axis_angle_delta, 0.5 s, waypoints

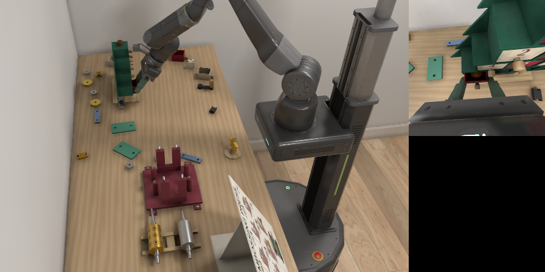R 609 -308 84, 57 0 -82, -1 -100 0, 49. Base. Camera 627 1134 1097, -15 -73 -67, -98 19 2

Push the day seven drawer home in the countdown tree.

position: -0.8 0.0 -0.2; rotation: -0.34 -0.79 0.51 0.1; gripper: 6.0
base: 0.0 0.0 0.0
